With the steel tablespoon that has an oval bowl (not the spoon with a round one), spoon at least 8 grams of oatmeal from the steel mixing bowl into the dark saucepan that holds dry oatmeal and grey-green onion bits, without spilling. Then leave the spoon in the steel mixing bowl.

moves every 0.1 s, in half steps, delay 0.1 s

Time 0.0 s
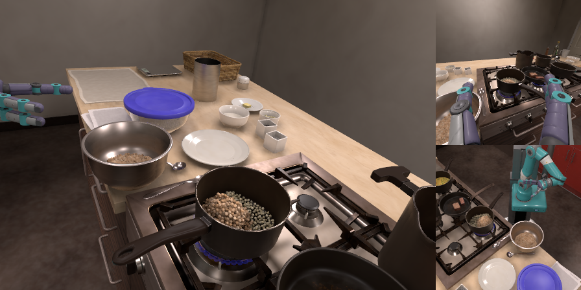C531 R447551348599507514514490402106t500437622i510562623m490562623e424519291

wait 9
Rt500501500i500499500m500499500
R507504505499498504500t500509500i500491500m500491500
R514508510499498508500t500512500i500488500m500488500
R527516520499494518500t500511499i500489499m500489499
R541522532498490527500t500508499i500490499m500490499
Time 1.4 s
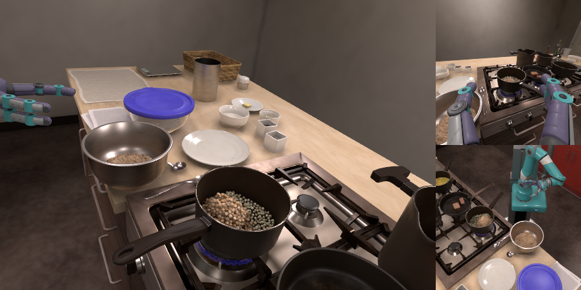C531 R449552350598511515516490402092t500446623i510552624m490552624e426518290

R555530543497488537500t500507499i500489496m500489496
R564538549494486543500t500506500i500488492m500488492
R568542553495484547500t500506499i500486487m500486487
R573542556495484549500t500506495i500488489m500488489
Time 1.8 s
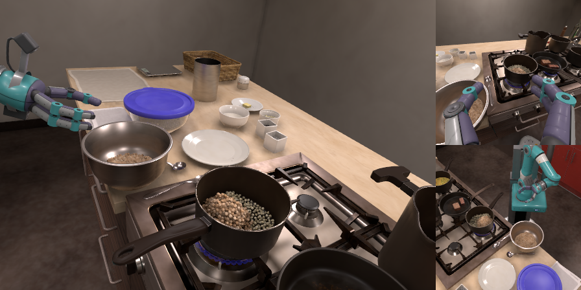C531 R461560359590538522526493404069t500455622i510538618m490538618e428518286

R575542558495484551500t500508492i500489493m500489493
R575544560495482551500t500509490i500490498m500490498
R577544560495482549500t500511490i500489499m500489499
R577542558497482547500t500509494i500495500m500495500
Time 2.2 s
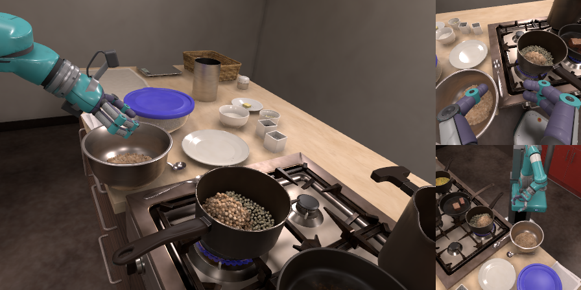C531 R477570372567569528538501408044t500465613i510524609m490524609e430519293

R577544558497484547500t500507497i500495500m500495500
R574548554498484545500t500506499i500497500m500497500
R564554549498486539500t500506500i500497500m500497500
R552560541498488531500t500508500
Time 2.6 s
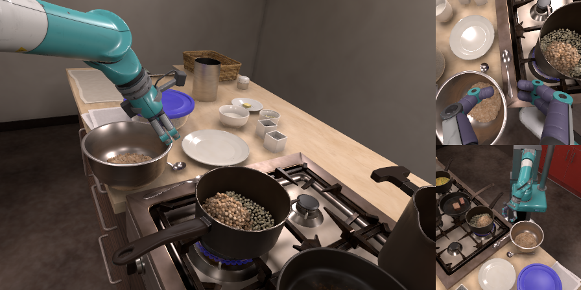C531 R492580383537587532545513412029t500474608i510518609m490518609e442524309

R541564530499492522500t500506500
R532564524498494516500t500505500
R523556517499496510500t500500499i500498499m500498499
R516548512501498506500t500502498i500497499m500497499
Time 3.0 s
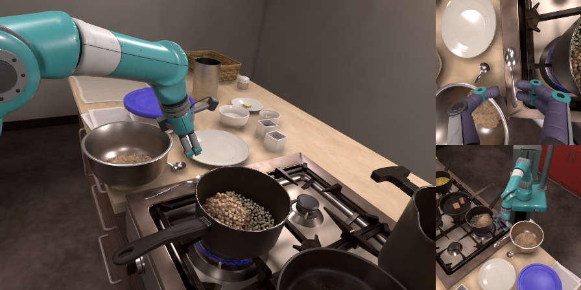C531 R500594390520593532548519414021t500481609i510517609m490517609e452530319

R509534507501498504500t500501500i500501500m500501500
R507520505i500501500m500501500
hold
R500502500
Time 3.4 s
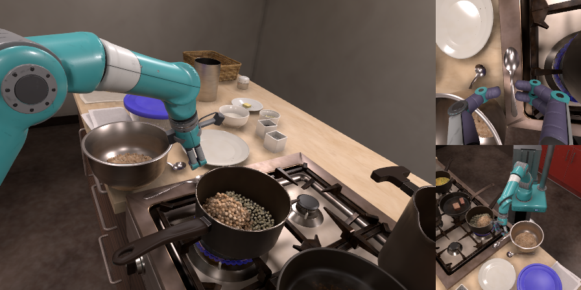C531 R502600391518593533548521415020t500482608i510516609m490516609e454533321

hold
hold
R498508500494500501500
R496518503490500501500
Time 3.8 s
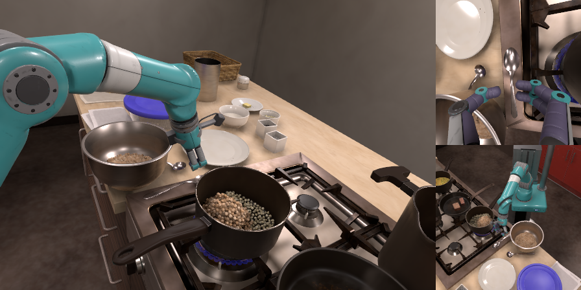C531 R502600391518593532548520415020t500482608i510517609m490517609e454533321

R493532505482500503500
R488544504476498501500
R489550506474498502500
R489550506476498501500
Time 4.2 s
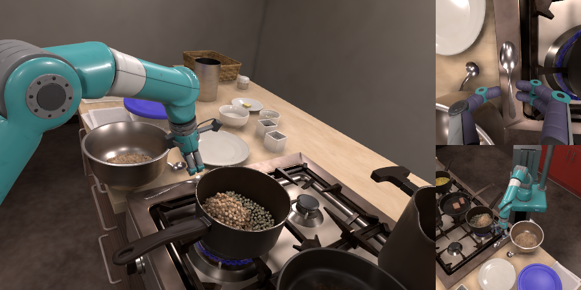C531 R500608392516597519549509413020t500482608i510517609m490517609e456539328

R492544503484498500500
R494536499492500501500
R496530499
R498524498
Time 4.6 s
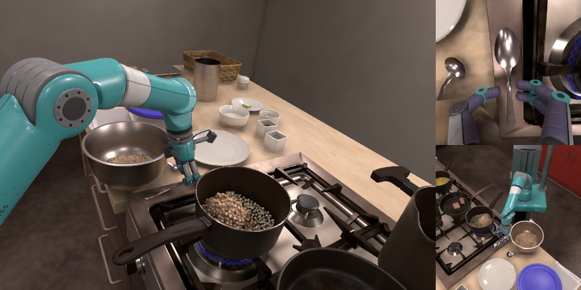C531 R498617392515599509549500413020t500482608i510517609m490517609e457543333

R498518500
R498510500
R500506500
hold
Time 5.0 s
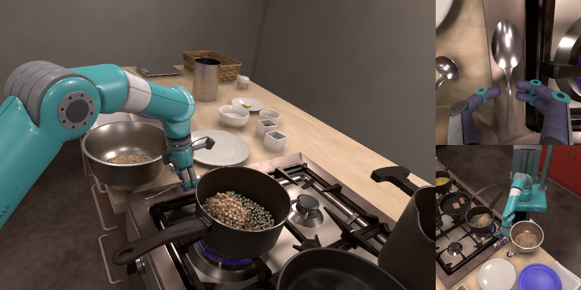C531 R498621392515598509549500413020t500482608i510517609m490517609e457544333

hold
Rt500504500i500496501m500496501
Rt500505500
Rt500505500i500495500m500495500
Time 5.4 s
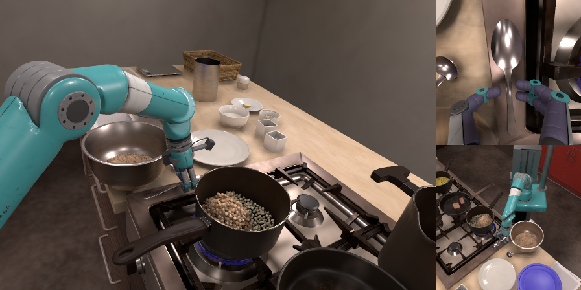C531 R498621392515598509549500413015t500485608i510514610m490514610e457544333

Rt500504500i500495500m500495500
Rt500503500
Rt500499499i500499499m500499499
Rt500502498i500497498m500497498
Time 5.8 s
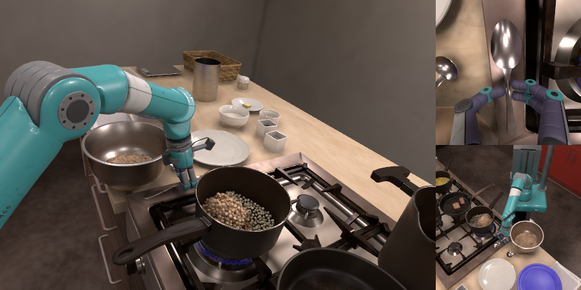C531 R498621392515598509549500413007t500488608i510510609m490510609e457544333

hold
Ri500497499m500497499
hold
hold
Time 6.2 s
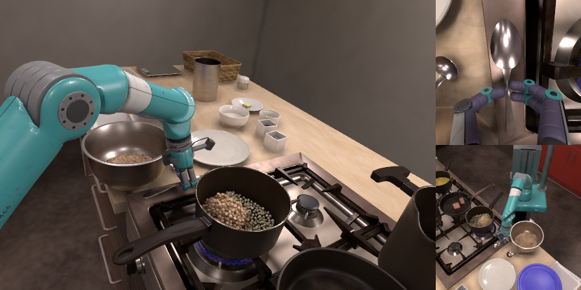C531 R498621392515598509549500413004t500489607i510508608m490508608e457544333

R507500503t500502500
R516500510500500498500
R531500518501500496500
R542500524503500495500i500498500m500498500
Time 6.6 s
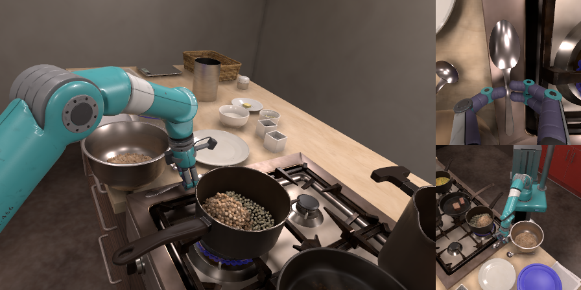C531 R501621394516598509549500413004t500490607i510508608m490508608e459546335

R551500529503500495500
R555500530503500495500
R555500530503500495500t500501500i500499500m500499500
R549502529503500495500
